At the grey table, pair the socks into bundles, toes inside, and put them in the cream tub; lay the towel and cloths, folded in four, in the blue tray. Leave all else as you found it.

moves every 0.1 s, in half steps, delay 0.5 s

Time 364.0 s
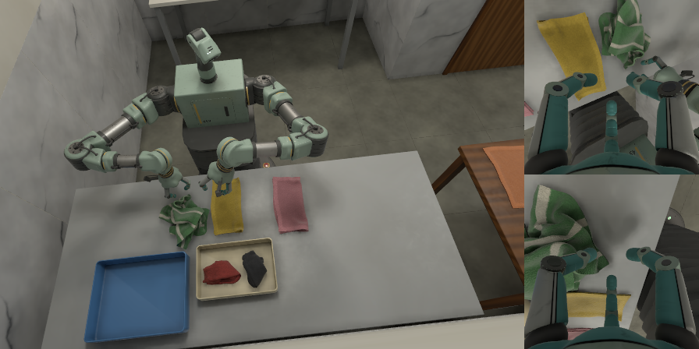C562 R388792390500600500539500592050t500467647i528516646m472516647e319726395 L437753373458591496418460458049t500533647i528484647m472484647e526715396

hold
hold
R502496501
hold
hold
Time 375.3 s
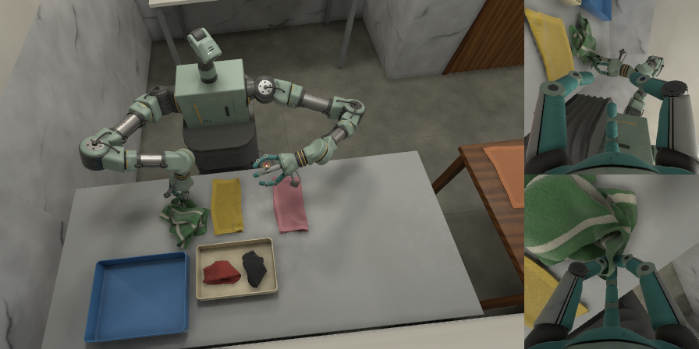C562 R393788381474596487444496583004t500491648i508506648m490506649e343706386 L479748382406524477490414450060t500538647i533481647m467481647e573750452

R487434487508460493500
R488434486508460493500
R490434487508460493500
R490432487509460495500
R490432487509460495500
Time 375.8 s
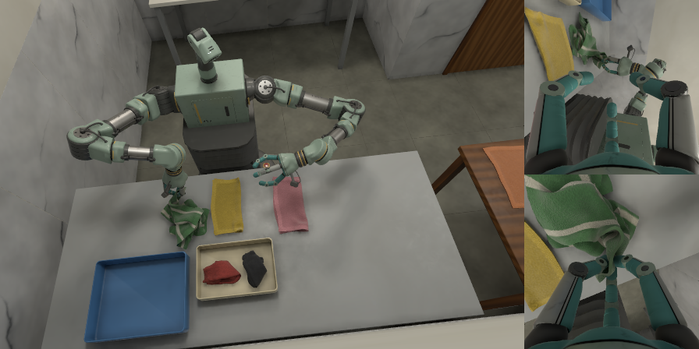C562 R392778379482597486424495565004t500491648i508506647m490506649e335700393 L479748382406524477490414450060t500538647i533481647m467481647e573750452

R490432487508460493500
R492434488508460493500
R492434488508460493500e489474524
R493436489505460497500e495472522
R493436489503460500500e501468521
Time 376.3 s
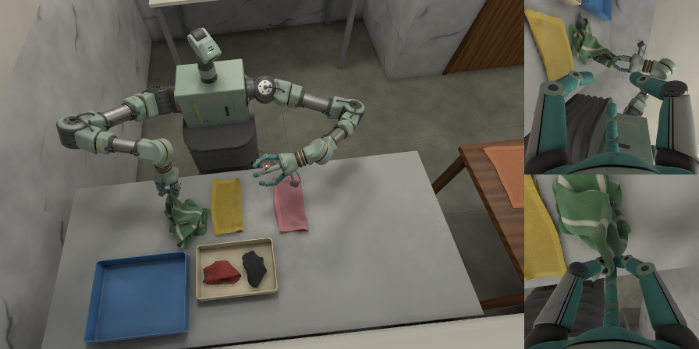C562 R390765376489599488409495542004t500491648i507506647m490505649e329694399 L479748382406524477490414450060t500538647i533481647m467481647e573750452

R493438492500458503500
R495436493498458503500
R495436493498458503500
R496436492498458503500
R496436492498458503500
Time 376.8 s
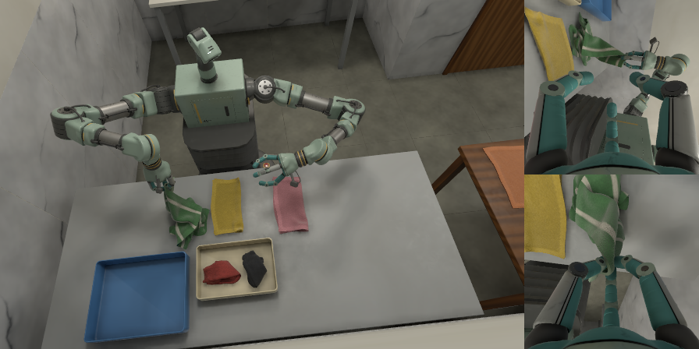C562 R389753373496600491401497516004t500491649i507506647m489505649e326689405 L479748382406524477490414450060t500538647i533481647m467481647e573749452

R496436492496458505500
R495436493496458505500
R495436493496458505500
R495436493498458503500i474482478
R495436493498458503500
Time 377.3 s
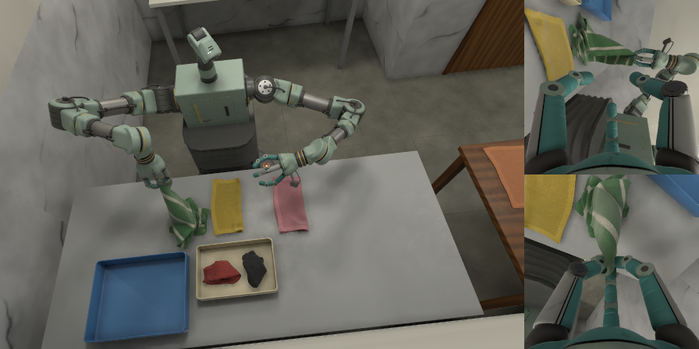C562 R388741371497599489401495488004t500491649i506506647m489505649e327684409 L479748382406524477490414450060t500538647i533481647m467481647e573750452

R495436493498458503500
R496434492498458503500
R498434493498458503500
R498434493498458503500
R497436495496460505500
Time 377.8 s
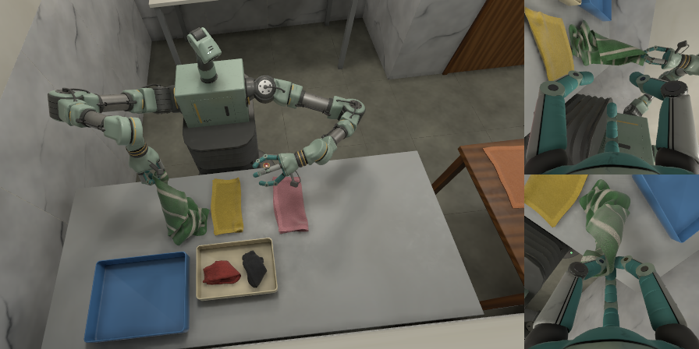C562 R388729369497599487408492461004t500491649i506506647m489504649e329678413 L479748382406524477490414450060t500538647i533481647m467481647e573750452

R497436495496458505500
R497436495496458505500
R497436495498460503500
R498454496498472503500
R498472499499484502500
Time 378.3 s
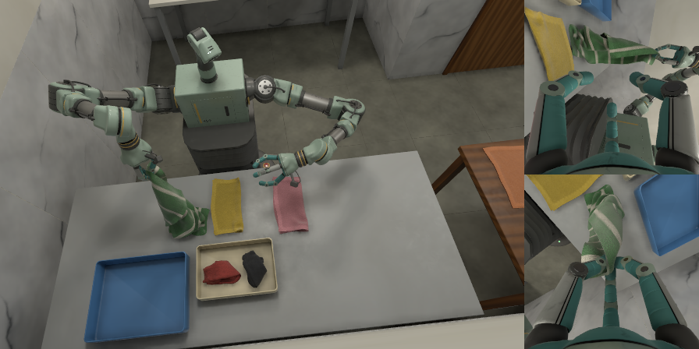C562 R388716367499599485423490437004t500491649i505506647m489504649e332673416 L479748382406524477490414450060t500538647i533481647m467481647e573750452

R497488500
hold
hold
hold
hold
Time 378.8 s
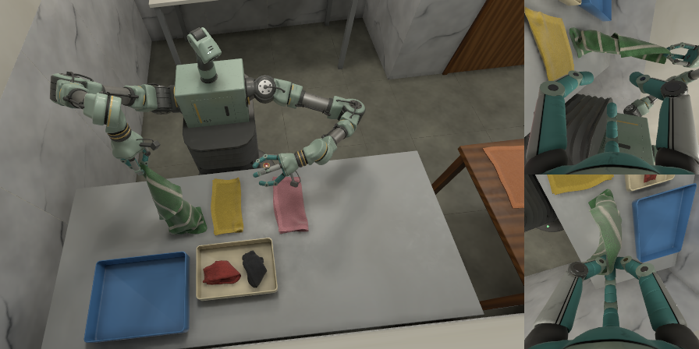C562 R388705366501599483441487420003t500491649i505507647m488504649e335669419 L479748382406524477490414450060t500538647i533481647m467481647e573750452

hold
hold
hold
hold
hold
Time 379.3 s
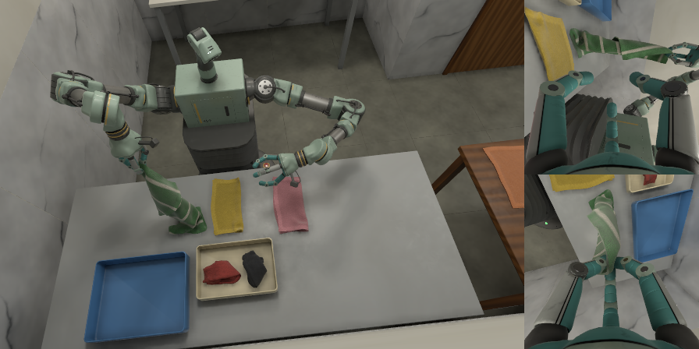C562 R387704366501599483443487419003t500491648i505507647m488504649e335669419 L479748382406524477490414450060t500538647i533481647m467481647e573750452

hold
hold
hold
hold
hold
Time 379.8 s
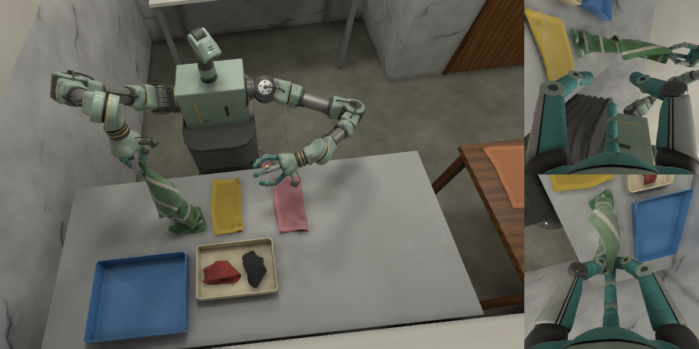C562 R387704366501599483443487419003t500491649i505507647m488504649e335669419 L479748382406524477490414450060t500538647i533481647m467481647e573750452

hold
hold
hold
hold
hold
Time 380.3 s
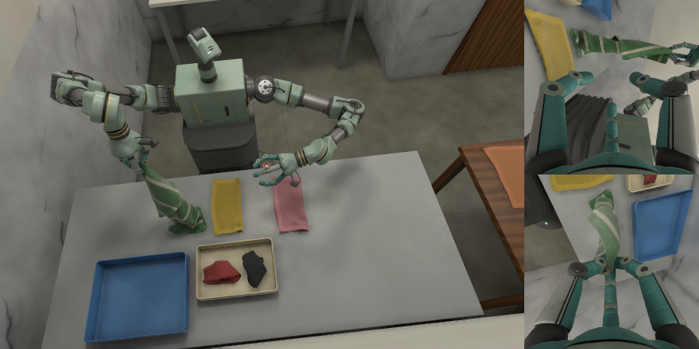C562 R387704366501599483443487419003t500491649i505507647m488504649e335669419 L479748382406524477490414450060t500538647i533481647m467481647e573750452

hold
hold
hold
hold
hold
hold
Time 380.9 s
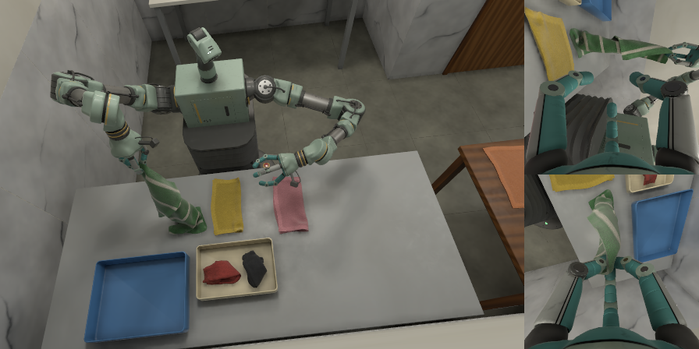C562 R387704366501599483443487419003t500491648i505507647m488504649e335669419 L479748382406524477490414450060t500538647i533481647m467481647e573750452

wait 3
R499498502500512497500 L490498500t500498500i498501500m502501500
R500496497499524494500 L481498498502500501500t500497499i496502499m504502499
R501496496501536493500 L474496497500498503500t500488497i485509495m515508495
R501496496501540493500 L471496498t500497500i496502499m504502499
R501498496501542493500 L470496499t500488497i485508495m515508495
R502496497501542493500 L470498499499498502500t500503502i505497503m495497503
R501496496499542492500 L468498498i505497502m495497502
R501496496499542492500 L470498496500496503500
R501496496499542492500 L470498496m496498501
R501496496501542493500 L470496496
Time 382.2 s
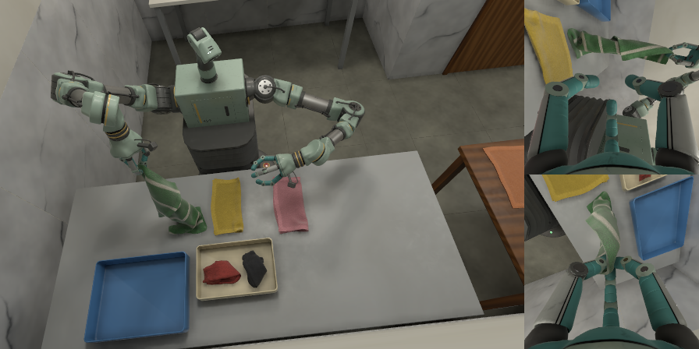C562 R388704365501599483429489431003t500491649i505506647m489504649e336669418 L475748381406523476492414450041t500530645i524486645m476486644e572751449

R502496497501542493500 L471496498499498502500
R502496497501542493500 L471498498499498502500
R501498496501542493500 L471498498
R501496496501542493500 L468498498500498503500
R501496496501542493500 L470496496
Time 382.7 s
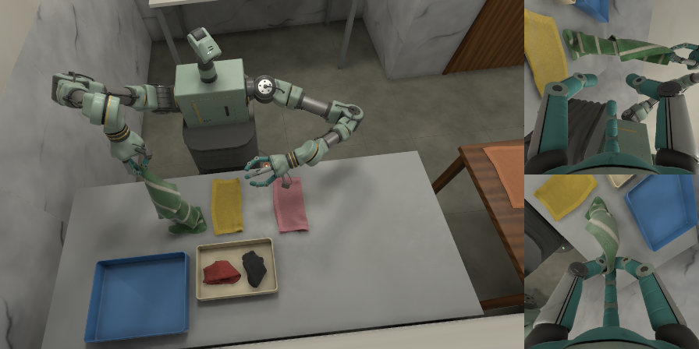C562 R388704364501598482411493454003t500491649i505506647m489505649e337669417 L470748380406522475494414449049t500532647i528484646m472484646e570752445

R501496496499542492500 L471498498500496503500e490494477
R502496497499542492500 L471496498
R502496497499542492500 L470498499
R502496497501542493500 L470498499499498502500
R501498496501542493500 L470498496500498503500
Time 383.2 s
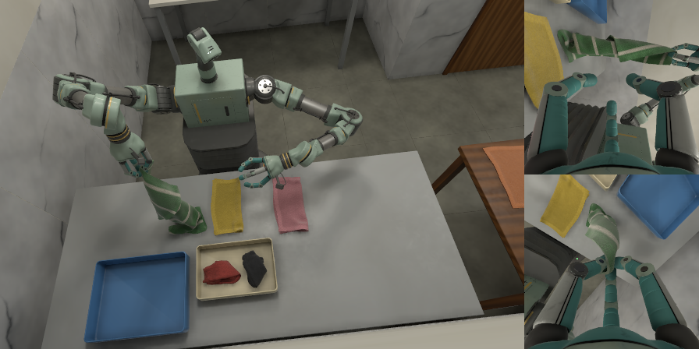C562 R389704362501599483402498481003t500491649i505506647m489505649e338669416 L464748379406520474495414450049t500533647i528484646m472484647e569753441

R501498496501542493500 L470498496502496501500
R501496496501542493500e511498496 L470498496
R501496496501542493500 L471496498
R501496496499542492500 L471498498499498502500
R501496496499542492500 L471496498
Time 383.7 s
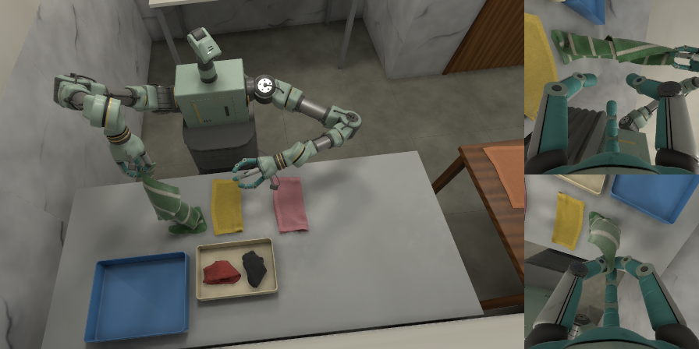C562 R390703361501598483400503509003t500491649i505506647m490505649e339669415 L459748378406519472497414450049t500533647i528484646m472484647e567752437

R502496494501542493500 L470498496500498503500
R504496495502542491500 L470498496500496503500
R502496497501542493500 L470498496
R502496497501542493500 L471498498
R502496497501542493500 L470496499499498502500
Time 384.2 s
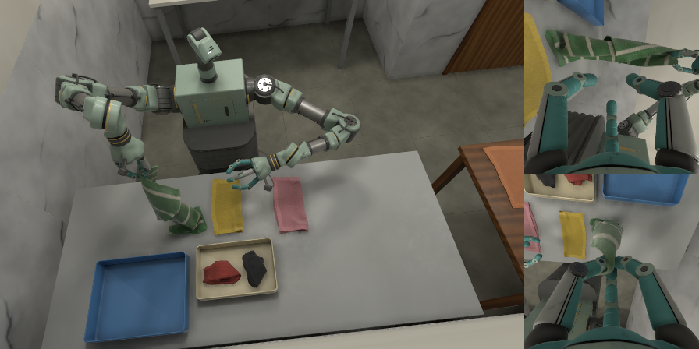C562 R390703360501598482407508537003t500491649i506506647m490506648e340669415 L453748377406518471499414449049t500533647i528484646m472484647e565751433

R501496496501542493500 L470496499500498503500
R501496496499542492500 L470498499
R501496496499542492500 L471498498500498503500
R501496496499542492500 L468498498
R502496497501542493500 L470496496499496502500e483504474
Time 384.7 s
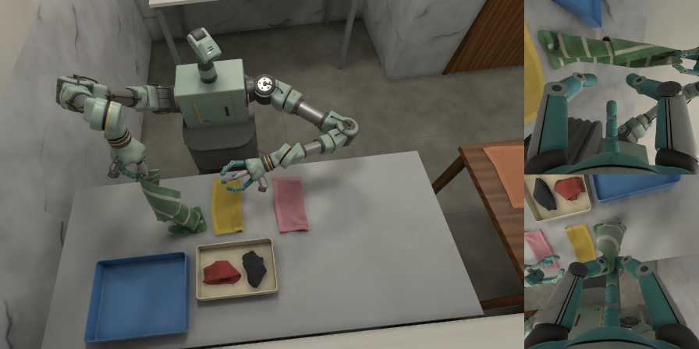C562 R391703358501599483422512562003t500491649i506506647m490506648e342669414 L448748376406517469501414449049t500533647i528484646m472484647e562750428

R502498497501540493500 L471498498
R502498497501530496500 L480496499
hold
L493498502
hold
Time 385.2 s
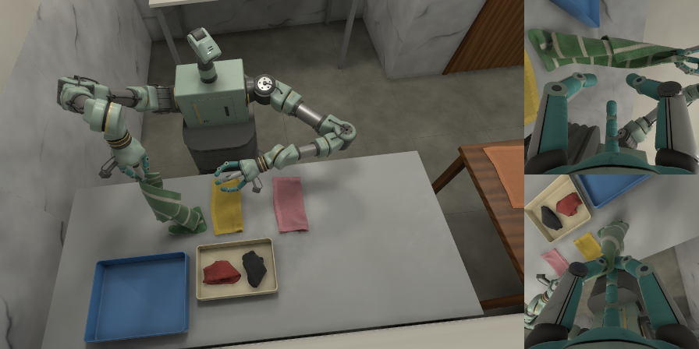C562 R392703357502598482443515581003t500491649i506506647m491506648e343669413 L442748375407515468503414449049t500533647i528484646m472484647e559751423

L498498503
hold
L496496502500498500500t500495500i497502500m504502500
L486494502505492497500t500494500i496502500
L474490500512486494500i496502500m504503500
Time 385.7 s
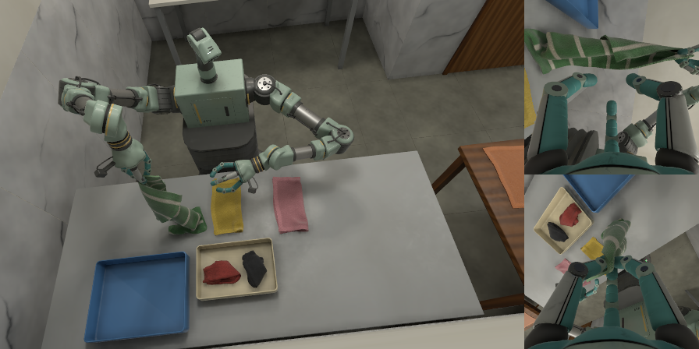C562 R392703356501598483457516589003t500491649i506506647m491506648e344669412 L439748374407515467504414449049t500533647i528484646m472484647e557752421

L464486497516480492500t500497500i496502500m504502500
L461484495519476492500t500493497i492505497m509505497
L461484492520474491500t500499500i498501500m502501500
L461482492520474491500
L459482493520474491500
